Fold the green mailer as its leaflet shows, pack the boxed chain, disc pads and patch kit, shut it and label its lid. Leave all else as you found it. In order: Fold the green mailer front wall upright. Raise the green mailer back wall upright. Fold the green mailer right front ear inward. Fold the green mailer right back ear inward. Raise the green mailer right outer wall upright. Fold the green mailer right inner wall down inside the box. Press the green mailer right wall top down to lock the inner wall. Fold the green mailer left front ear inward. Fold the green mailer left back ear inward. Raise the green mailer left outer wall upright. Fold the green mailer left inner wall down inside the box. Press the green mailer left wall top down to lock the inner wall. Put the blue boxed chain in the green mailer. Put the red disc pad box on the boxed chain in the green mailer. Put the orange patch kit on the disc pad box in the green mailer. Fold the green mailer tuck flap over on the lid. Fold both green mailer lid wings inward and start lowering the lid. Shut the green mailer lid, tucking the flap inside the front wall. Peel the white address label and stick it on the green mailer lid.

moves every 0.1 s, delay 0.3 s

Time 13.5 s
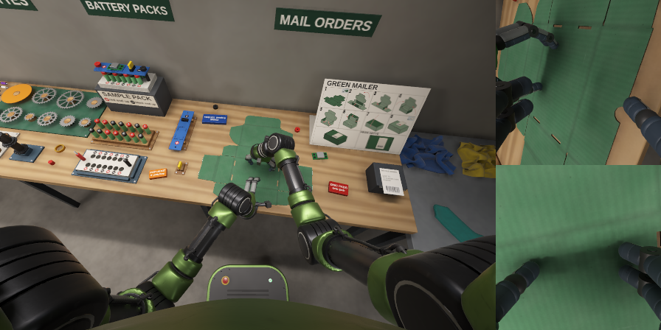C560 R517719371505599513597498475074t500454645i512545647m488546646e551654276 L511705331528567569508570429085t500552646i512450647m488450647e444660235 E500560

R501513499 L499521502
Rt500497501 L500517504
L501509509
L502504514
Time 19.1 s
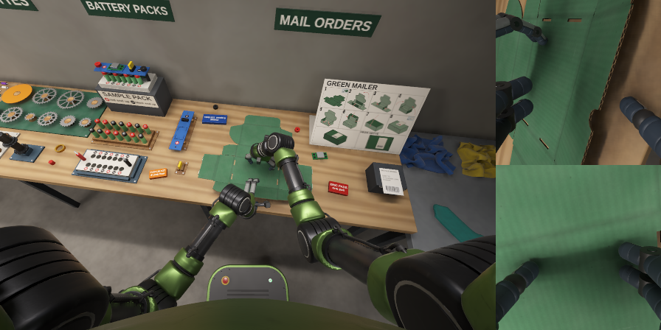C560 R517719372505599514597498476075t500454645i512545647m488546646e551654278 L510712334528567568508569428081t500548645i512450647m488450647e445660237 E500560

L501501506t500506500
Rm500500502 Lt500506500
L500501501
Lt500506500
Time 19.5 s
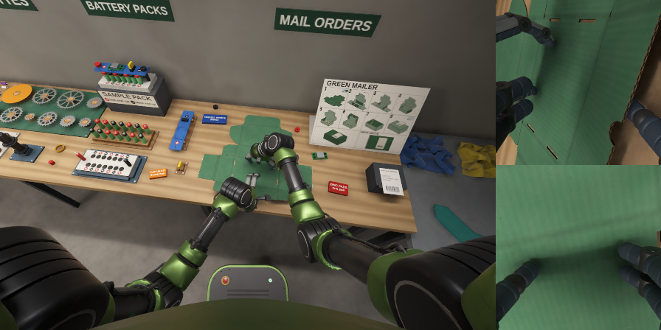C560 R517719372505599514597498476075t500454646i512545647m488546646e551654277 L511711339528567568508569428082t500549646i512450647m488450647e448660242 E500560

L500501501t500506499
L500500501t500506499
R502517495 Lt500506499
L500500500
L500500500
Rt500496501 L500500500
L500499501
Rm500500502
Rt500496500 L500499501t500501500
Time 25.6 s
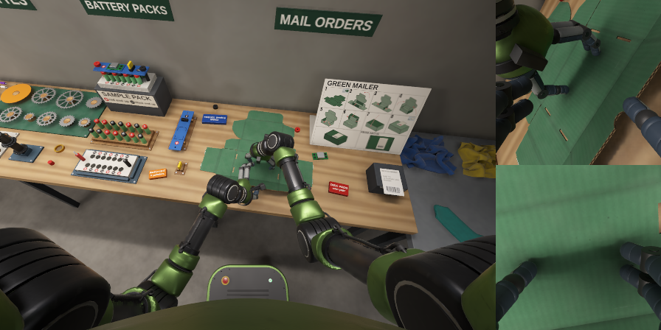C560 R517718372506599513597497476078t500452646i512547647m488547647e551654276 L508698343531556577531570436085t500551645i512450647m488450647e445660235 E500560

R501487496 L503516484503505506500
R502486506 L502517489503503504500
R504490525 L502517494503502502500
R505495541 L502516498503501501500
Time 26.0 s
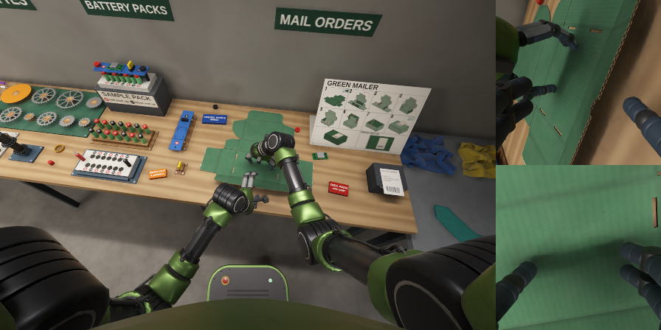C560 R517716370506599513597497476078t500452646i512547647m488547647e551654275 L510702335531558575515575436085t500551645i512450647m488450647e443660233 E500560

R506497548 L503510506503501499500
R506497545 L503504513503500499500
R504503531 L502496516503500499500
R502511516 L501492513503500499500
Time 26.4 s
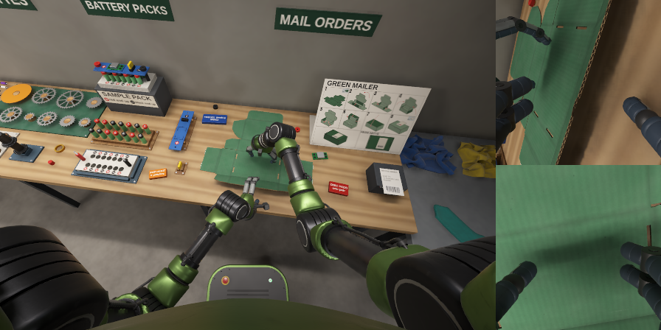C560 R518713380506599512597497476078t500452646i512547647m488547647e550651282 L511708334531556577512578438085t500551645i512450647m488450647e441659232 E500560

R501519503 L501490510504500498500
R500521498 L501487509504500498500
R500515497 L502476511503500499500
R500509498 L502465514
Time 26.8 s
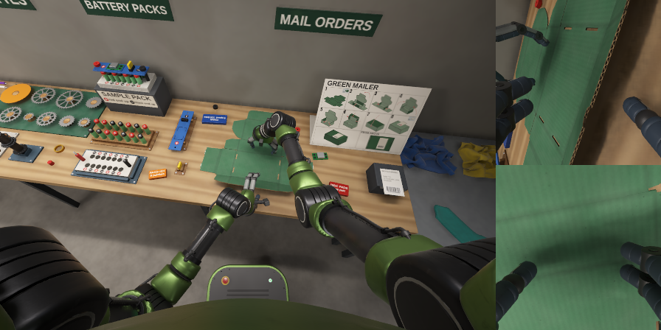C560 R519716390506599512597497476078t500452646i512547647m488547647e549643295 L511707339532553578513580441085t500551645i512450647m488450647e443660233 E500560

Rt500499500 L502458519500499499500
L502458523499498497500
L501459528497496494500
Rt500498500 L500461532496495491500
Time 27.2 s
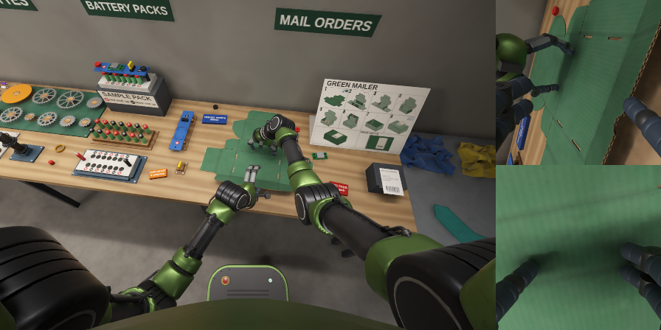C560 R519719391505599513597498476077t500453646i512547647m488547646e549643298 L512698344533550580514581444085t500551645i512450647m488450647e445660236 E500560

L499467536495493489500
L499472538495492487500
Rt500497501 L499477538495491487500
L499481535495492488500
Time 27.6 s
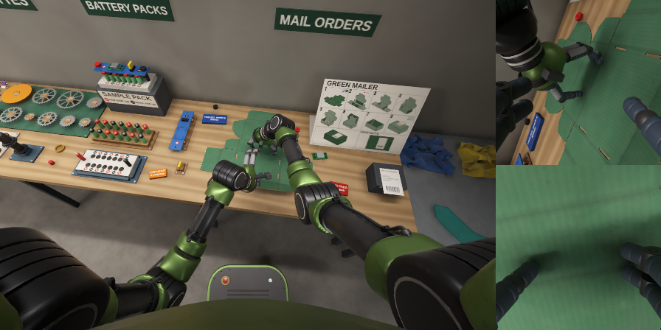C560 R519719391505599513597498476077t500453645i512547647m488548646e549642298 L512684354533550580523578442085t500551645i512450647m488450647e449660244 E500560

L499489521497495492500
Rm500499501 L499499504499499497500
Rt500496501 L499512482501502503500
Rt500496500 L499522467503505507500
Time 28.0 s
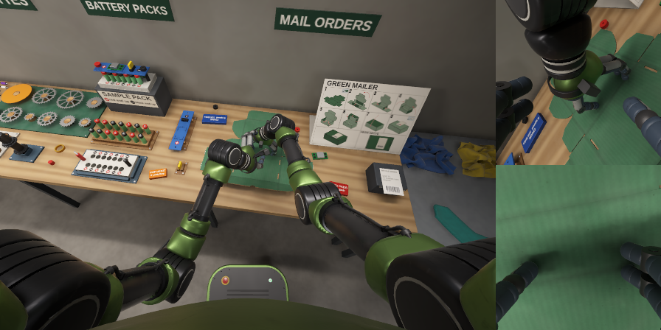C560 R519719391505599513597498476077t500453645i512547647m488548646e549642298 L511676367533550580540569440085t500551645i512450647m488450647e454659255 E500560

L498529456504506510500
Rt500495500 L498532453505507511500
L499533454505506510500
L499535459504506510500
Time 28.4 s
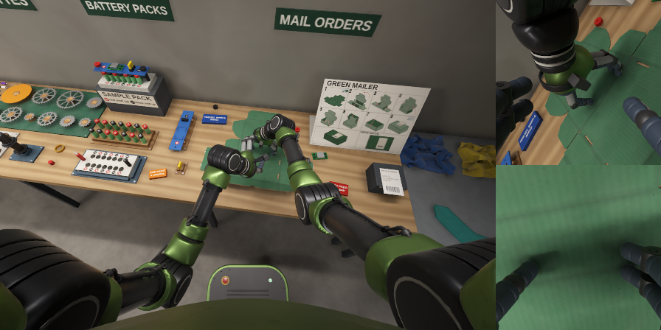C560 R519719391505599513597498476077t500453646i512547647m488547646e549642298 L511680361533550580536572440085t500551645i512450647m488450647e453660252 E500560

L499537469503505508500
R500506498 L500540479501504507500
R501494499 L501540486501503505500
R501482500t500495500 L501537488500503505500
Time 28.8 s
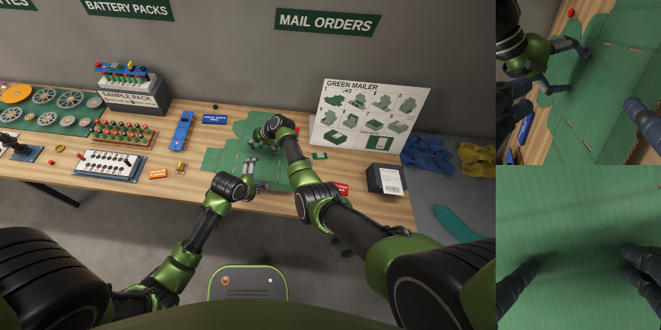C560 R519719391505599513597498476077t500452645i512547647m488547646e549642298 L511692345533550580522579442085t500551645i512450647m488450647e446660238 E500560

R499476496t500497500 L500524491
R498478488t500502500 L500511493
R496490470t500503500
R494498457t500503500
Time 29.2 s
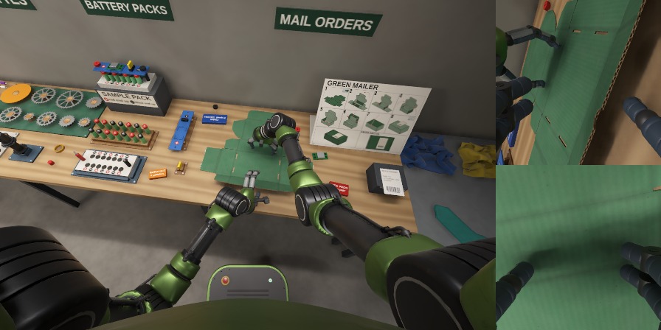C560 R520716390506599512597497476081t500448646i512547647m488547647e549643296 L511706339532552579514580442085t500551645i512450647m488450647e443660233 E500560

R494503451t500502500
R494503456
R496509471
R498517485
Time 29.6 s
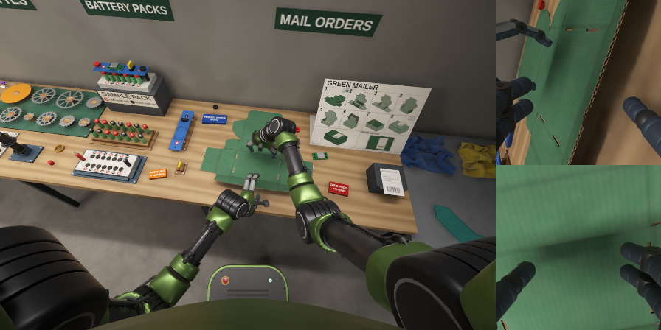C560 R518712380506599513597497476079t500451646i512547647m488547647e550649287 L511708338532552579513580442085t500551645i512450647m488450647e442660232 E500560

R500523495
R500523499
R500516500
hold
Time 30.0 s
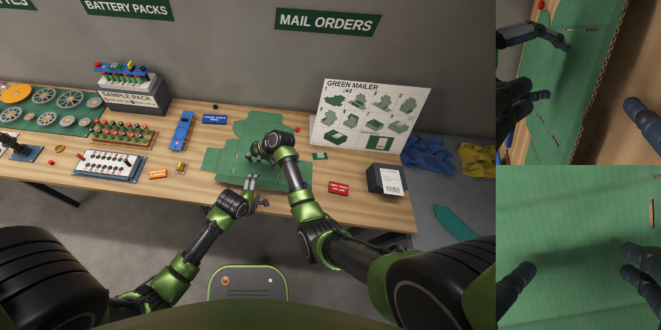C560 R517716371506599513597497476078t500451646i512547647m488547647e551654276 L511708338532552579513580442085t500551645i512450647m488450647e442660233 E500560

Rm500499500 L500500501
hold
hold
Rt500498501m500498501
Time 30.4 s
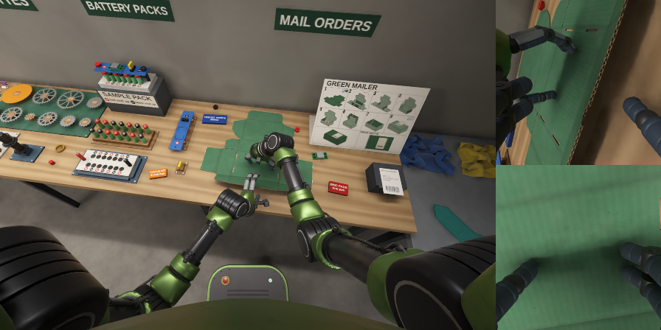C560 R517719372505599513597498476078t500453645i512547647m488548646e551654278 L511708339532552579513580442085t500551645i512450647m488450647e443660234 E500560

hold
Rt500497501
Rm500497501 L500500501
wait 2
R499511492
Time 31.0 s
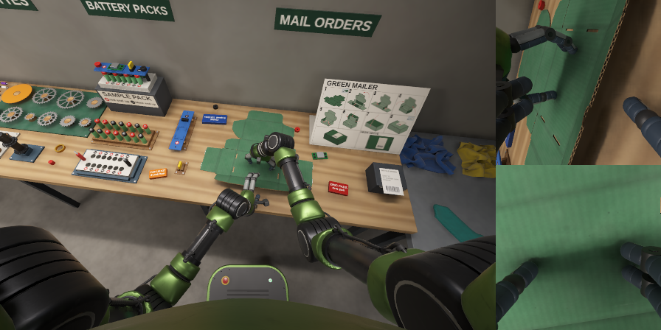C560 R517719372505599513597499476078t500453645i512547647m488548646e551654278 L511708339532552579513580442085t500551645i512450647m488450647e443660234 E500560

R497511486m500497502
R494511479t500497501 L500500501
R493511474t500497500
R493511472m500496501
R494511473t500499500m500498501
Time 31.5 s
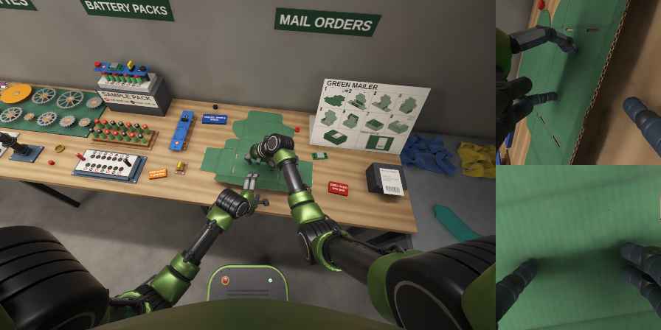C560 R516719370505599514597498476079t500452646i512547647m488548646e551654275 L511708339532552579513580442085t500551645i512450647m488450647e443660233 E500560

R496511480t500504500i500497500m500496500
R499509487t500509500i500494500m500494500
R500496491t500510500i500494500
R501482492t500508500i500497499m500495500
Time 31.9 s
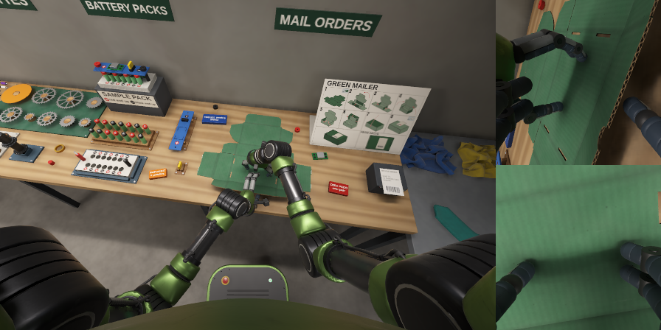C560 R514719363506599514597498476080t500450645i512547647m488547647e551656269 L511708339532552579513580442085t500551645i512450647m488450647e443660234 E500560

R500473496t500504500i500501500m500499500
R500472500t500494500i500506500m500505500
R503484513500501500500
R506496530
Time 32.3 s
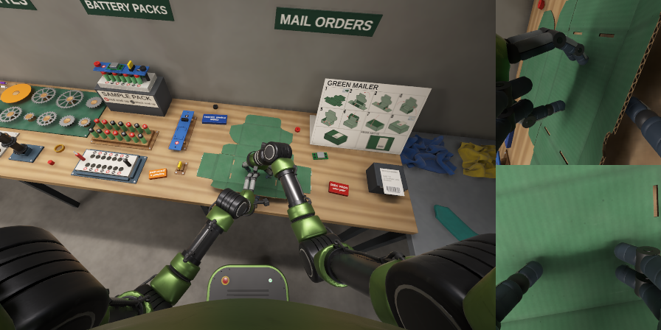C560 R514715360506599512597497476066t500458645i512541646m488542646e552657266 L511708339532552579513580442085t500551645i512450647m488450647e443660233 E500560

R510503548500502500500
R511504557500502500500
R511502556500502500500
R510501547
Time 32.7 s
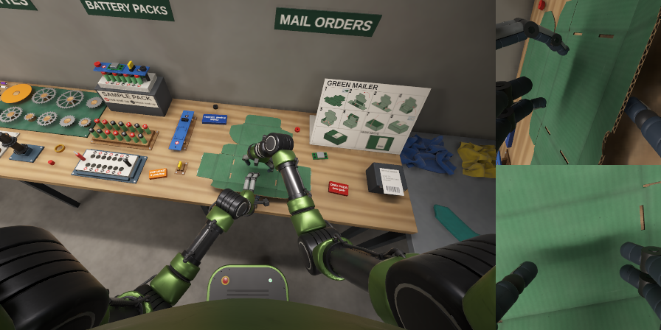C560 R515711367506599512597497475077t500452645i512547647m488547646e551656270 L511708339532552579513580442085t500551645i512450647m488450647e443660233 E500560

R506507528
R503516512
R501523501
R500524498
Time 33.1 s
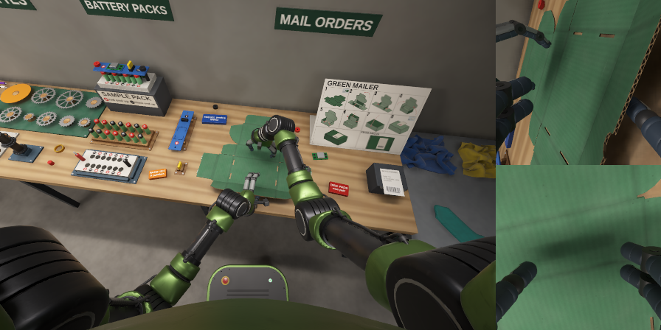C560 R518712385506599511596497473078t500452645i512547647m488547646e549648288 L511708338532552579513580442085t500551645i512450647m488450647e443660232 E500560

R500517498
hold
hold
Rm500500501
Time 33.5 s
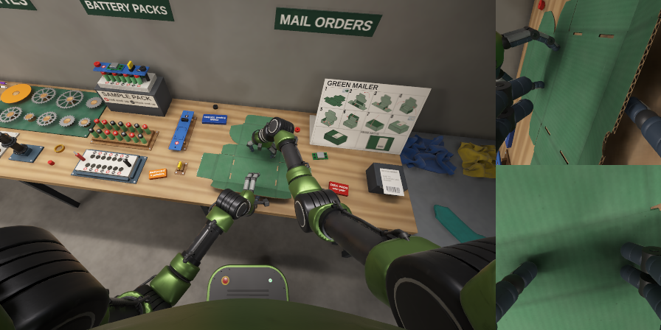C560 R518719388506599512596498473077t500453645i512547647m488547646e549645293 L511708338532552579513580442085t500551645i512450647m488450647e443660233 E500560

Rt500498501
L500499502
Rt500497501 L497492507502502499500
L494483514503504499500
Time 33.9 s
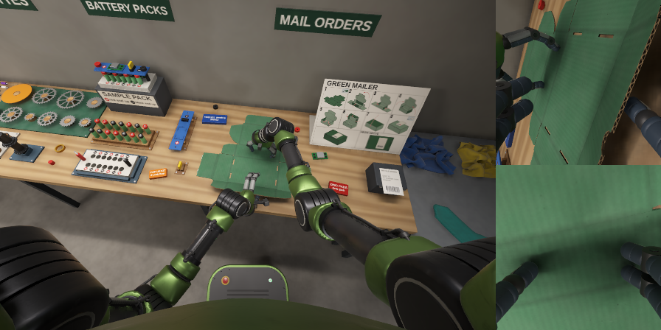C560 R518719388505599512596498473077t500453645i512547647m488548646e549645294 L511708339532552579513580442085t500551645i512450647m488450647e443660234 E500560

L496472517
Rt500496501 L500463518
Rm500500502 L503458520499499499500
R501509497 L502458523498498497500t500498501
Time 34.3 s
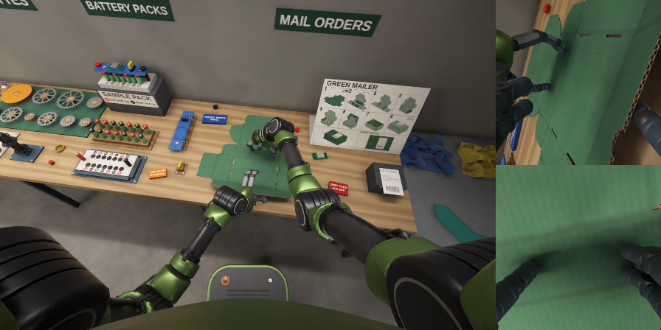C560 R518719389505599512596498473077t500453645i512547647m488547646e549645295 L510704342535550579512582443086t500552645i512450647m488450647e443660234 E500560

Rt500496500 L501460528497496493500
Rt500496500m500500501 L501462532496494491500t500497501
L501467537495492488500t500496501
L500473539494492487500t500496500
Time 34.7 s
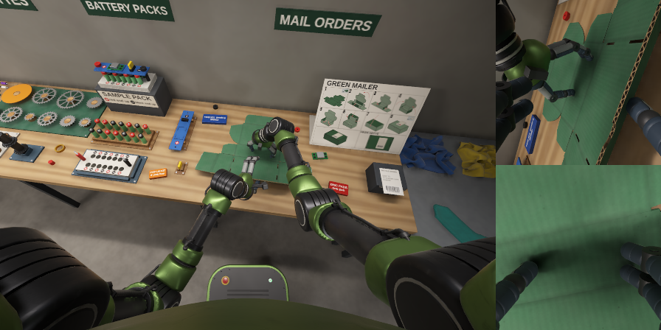C560 R518719389505599512596498473077t500453646i512547647m488547647e549645295 L510690349536550579515580442087t500554645i512450647m488450647e447660239 E500560

Rt500496500 L500479539494492487500t500496500
Rm500501501 L500482535495492489500
Rt500495500 L500490520497495493500t500497500
Rt500495499m500501500 L499500502500499498500
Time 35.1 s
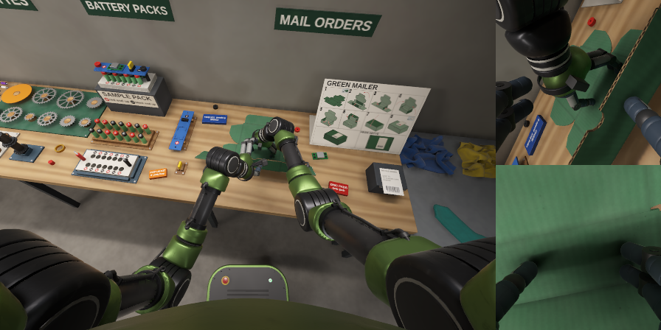C560 R518719389506599512596498473077t500452646i512547647m488546647e549645294 L510678362536550579531573439085t500552646i512450647m488450647e452660250 E500560

L498514481502502504500
L498524466504505508500
Rm500502501 L497530456505506510500t500499500
L497533453505506510500
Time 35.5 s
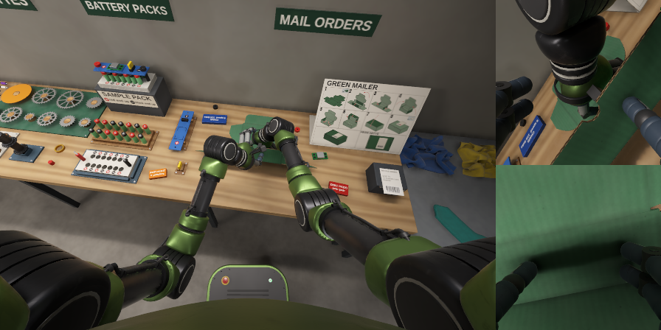C560 R518719388506599512596498473077t500452645i512547647m488546646e549645294 L510676367536550579539569439084t500551645i512450647m488450647e454659257 E500560

L497534455505506510500t500501500
L498535460504506509500
Rt500495501m500503501 L499537470503505508500t500502500
R500506497 L499540479502504507500
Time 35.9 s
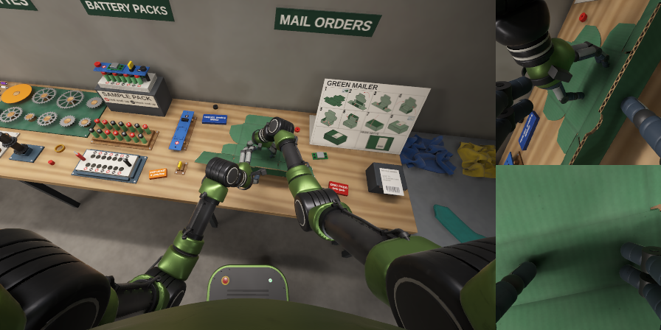C560 R519719388506599512596498473078t500452645i512547647m488546646e549645294 L509686352535550579527576440083t500549645i512450647m488450647e449660244 E500560

R500494498 L500540485501503506500
R500481498m500503501 L500537487501503505500
R500474498t500498500 L500524491
R499475493t500503500m500499500
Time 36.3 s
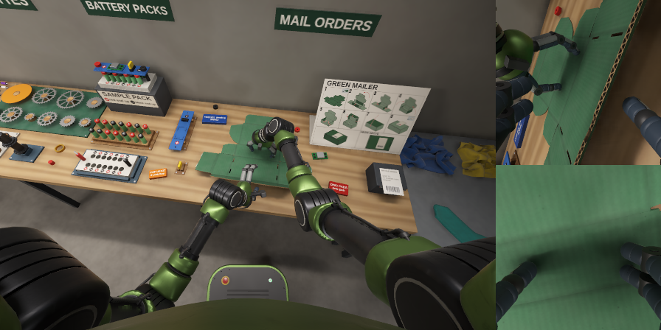C560 R519719388506599512596498473079t500451646i512547647m488547647e549645294 L509700342535551579516580442084t500551645i512450647m488450647e444660234 E500560

R497487478t500504500m500498499 L500502496
R494498464
R493504456
R493505458
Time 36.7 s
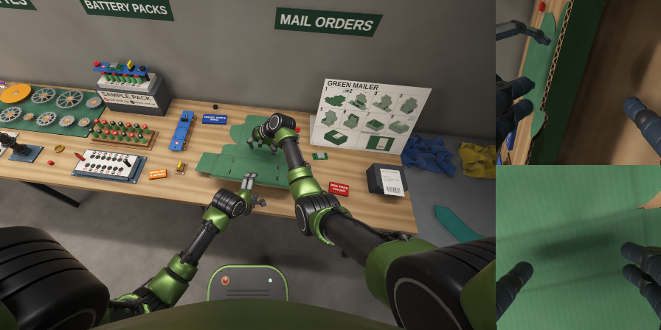C560 R518711386506599512596497473082t500449646i512547647m488549647e549646290 L509708338535551579512581442085t500551645i512450647m488450647e442659231 E500560

R495511472
R498519487
R500524497
R500524500
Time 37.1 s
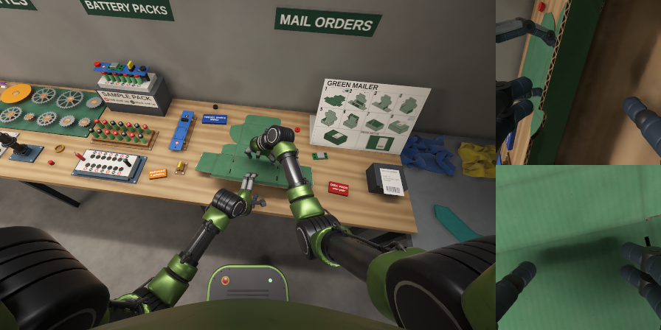C560 R516712372506599512596497473079t500451646i512547647m488547646e550653278 L509708339535551579512581442085t500551645i512450647m488450647e442659232 E500560

R500516500
hold
Rt500499500
Rm500499501
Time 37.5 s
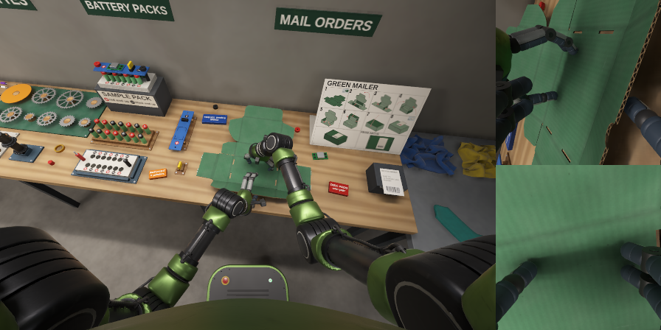C560 R515719371505599512596498473078t500452645i512547647m488548646e550654276 L509708339535551579512581442085t500551645i512450647m488450647e442660232 E500560

hold
hold
R501511494t500498501m500499502 L500500497
R500510489 L499500494
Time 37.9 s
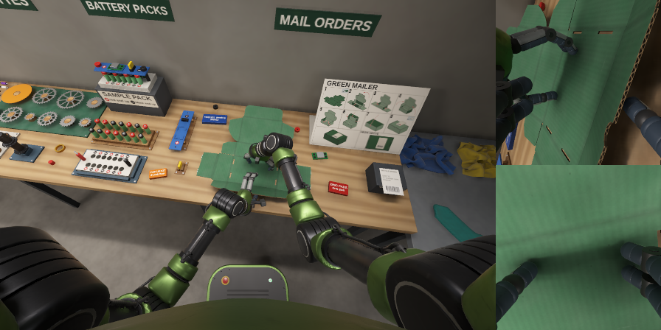C560 R515719372505599513596498473078t500453645i512547647m488548646e550654277 L509708339535551579512581442085t500551645i512450647m488450647e442660233 E500560

R500511485m500498502 L499500492
R499511482 L499499492
R499511484 L499499493
hold
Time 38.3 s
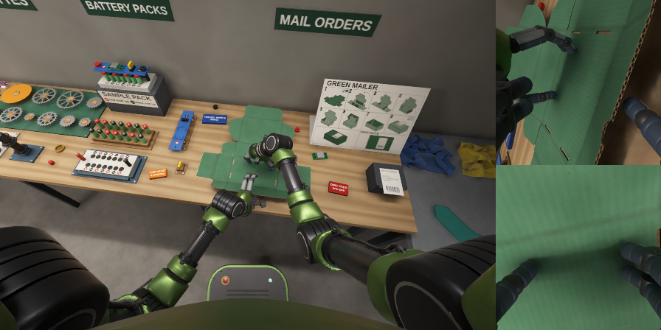C560 R515719371506599513596498473079t500451645i512547647m488548646e550654276 L509708338535551579512581442085t500551645i512450647m488450647e442659232 E500560

hold
Rt500501500
Rt500502500
R501511493
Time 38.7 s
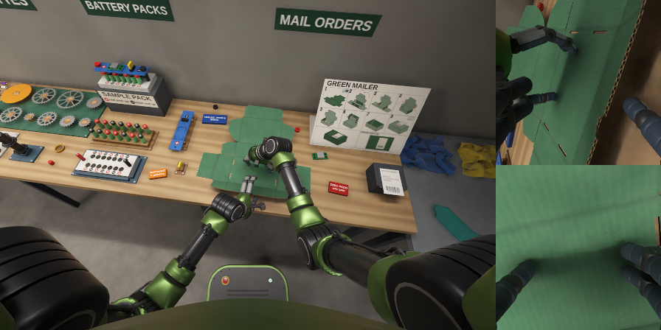C560 R515719368506599513596498473080t500450646i512547647m488548647e551655273 L509708336535551579512581442085t500551645i512450647m488450647e441659230 E500560

R500511487t500503501
R499511482m500497501
R499511482
hold
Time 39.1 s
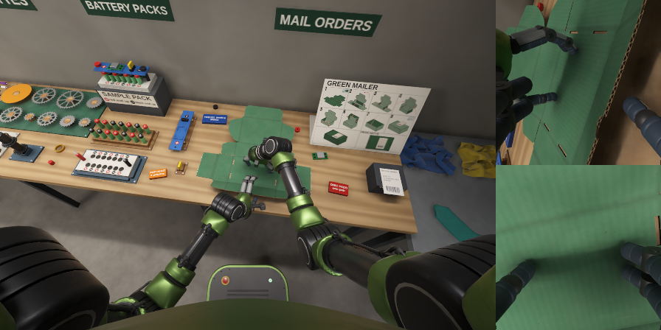C560 R515719368506599513596498473080t500450645i512547647m488548647e551655273 L509708336535551579512581442085t500551645i512450647m488450647e441659230 E500560

Rt500504500
hold
hold
L498492504499499497500
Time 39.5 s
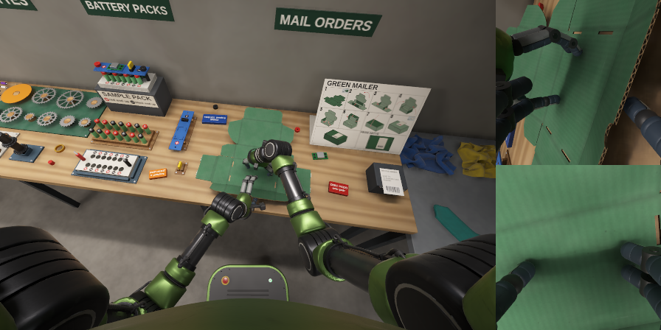C560 R514719365506599513596498473080t500450646i512547647m488548647e551656270 L509708336535551579512581442085t500551645i512450647m488450647e441659230 E500560

L496485507498496493500t500495500i500503500m500503500
Rm500497501 L493482512495489485500t500499500i500502500m500502500
L491485515493482478500t500494500i500504500m500504500
Rt500503501 L490491517492478473500t500499500i500500499m500500499
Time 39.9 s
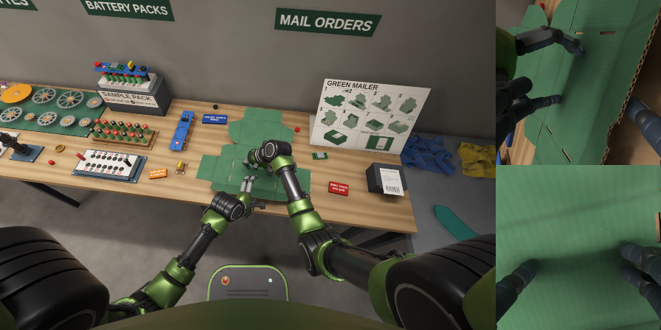C560 R514719364506599513596498473078t500452645i512547647m488547646e552656270 L508706337535551579514580442085t500551645i512450647m488450647e441659230 E500560

L491497515493477472500i500499500m500499500
L491500514494478472500
L492502513494478471500t500497500
L493504514496479471500
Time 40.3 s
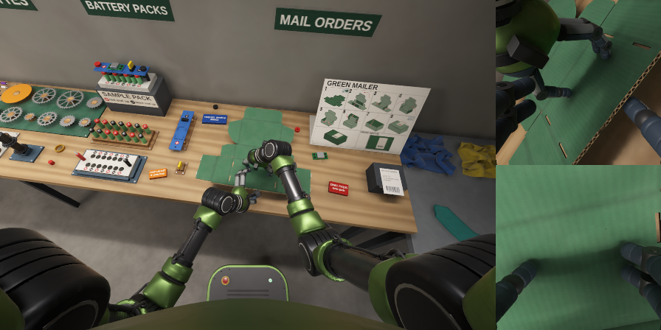C560 R514719364506599513596498473078t500452645i512547647m488547646e551656270 L505702342531549582546567442082t500552645i512452646m488452646e442659229 E500560

L495507514499479471500t500495501
L497509515502480472500t500495501
L499511517505480473500t500495501
L501511523508484477500t500495500
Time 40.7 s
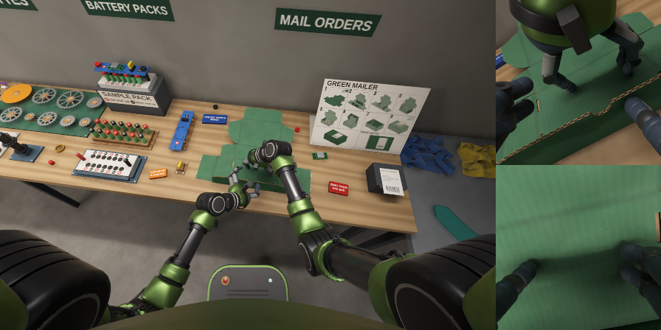C560 R514719365506599513596498473078t500452646i512547647m488547646e552656270 L502703346526544586580541455085t500553645i512451647m488451647e442659227 E500560

L503512528511488483500t500496500
L503513526511493490500
L502517518508497497500
L501519509t500501500
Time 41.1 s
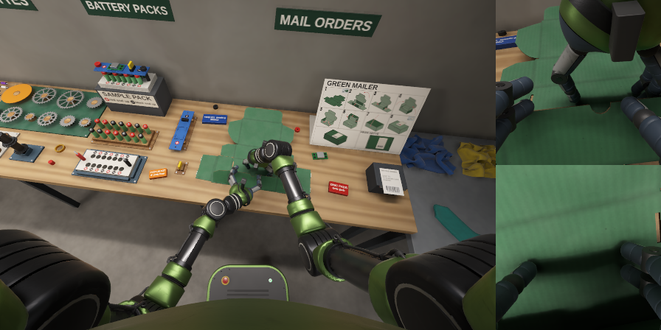C560 R514719365506599513596498473078t500452646i512547647m488547646e552656270 L502706353518531593596515476081t500549646i512451647m488451647e443659229 E500560

L501519504m500501500
L500517501t500502500
Lt500503500
hold
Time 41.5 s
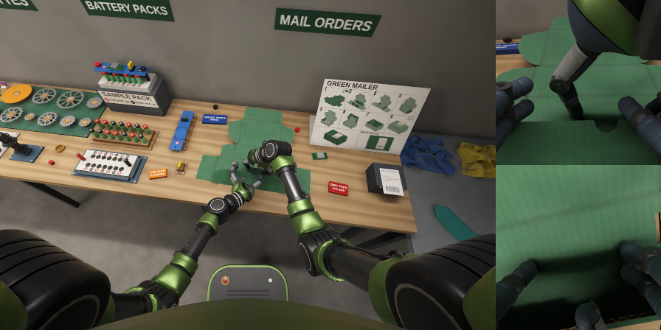C560 R514719365506599513596498473078t500452646i512547647m488547646e551656270 L503710360516520597598511482079t500546645i512451647m488451647e446660237 E500560

Lt500504500
L499512497t500505500
R502511496t500501501i500502500m500499502 Lm500502500
R503509503 Lt500505500
R505506512 Lt500506500
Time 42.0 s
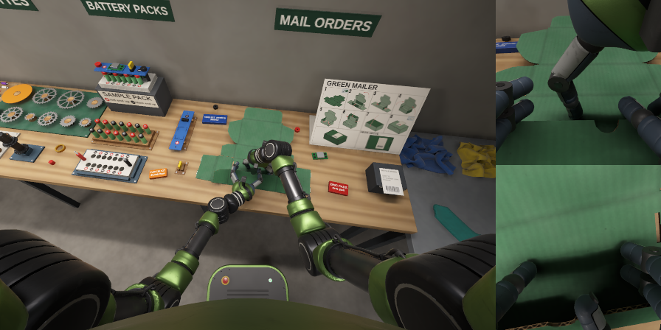C560 R514719365506599513596498473078t500452646i512547647m488547646e552656271 L503711361516520597598510482079t500547645i512451647m488451647e447660239 E500560

R505494518499501501500m500500501
R505479521499502501500t500500499 L500512497t500506500
R506471518502497496500m500501500
R512471513507490488500t500498499m500501499
R521476510513477477500m500502499 Lt500505500
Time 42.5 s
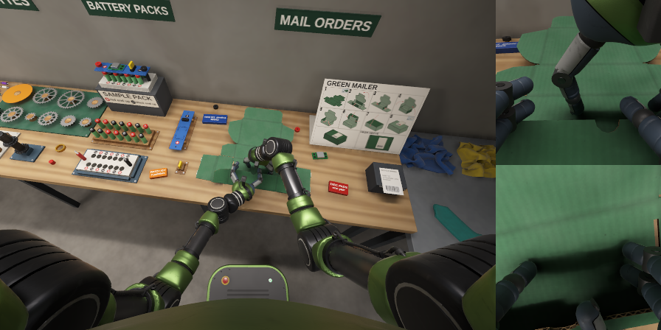C560 R515718368506599512596498473079t500452646i512548647m488547648e551655275 L503711362516520597598510482080t500548646i512451647m488451646e447660240 E500560

R530476512518466468500
R536478514521457464500 Lt500505500
R539482515523453464500
R539486515523450466500
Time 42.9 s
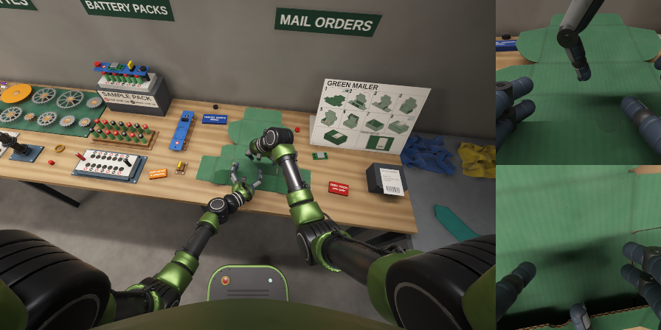C560 R520709373516597520598487483080t500451645i512549647m488548647e550654275 L503711361516521597598510482081t500549646i512451647m488452646e447660238 E500560

R538490514523449468500
R539492514524449468500 Lt500505499m500499500
R539493513526449469500
R538493511527451468500
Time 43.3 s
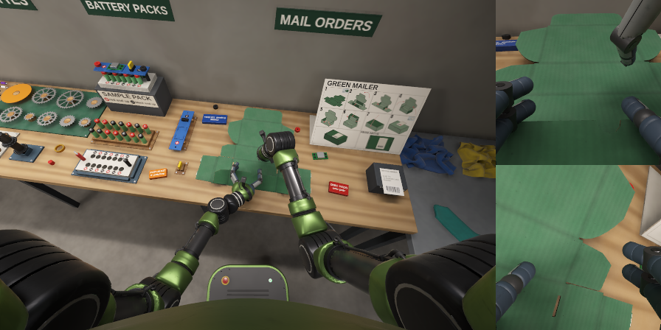C560 R533701379531574560580446525081t500450645i512549647m488549647e553657267 L503712361516521597598510482082t500550646i512451647m488452646e447660238 E500560

R536494509528454468500
R530499507528457468500
R524504508528461469500
R517509509526464469500
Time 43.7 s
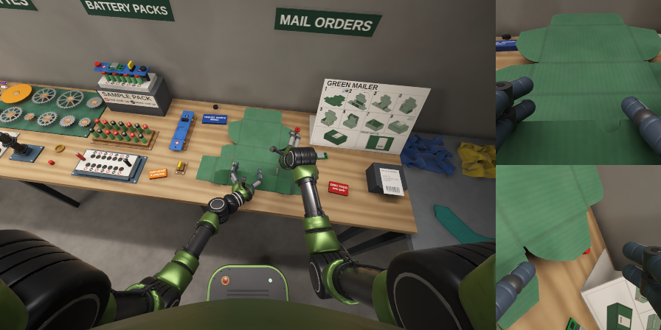C560 R546698385504541591530413538081t500450645i512549647m488549647e558659256 L502712361516521597598510482081t500550646i512451647m488452647e447660239 E500560

R510515512524467470500
R504521514522469470500
R502525516519473471500
R503527517517477472500
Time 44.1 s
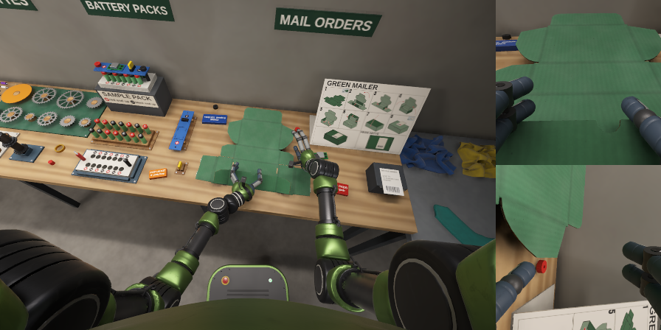C560 R555698389467514593481402508081t500450645i512549647m488549647e560660254 L502712361516521597598510482081t500550646i512451647m488452647e447660239 E500560

R495522514512484478500 Lm500499501
R482513510507491487500
R469505507 Lm500499500
R461502506500500499500 Lm500499500
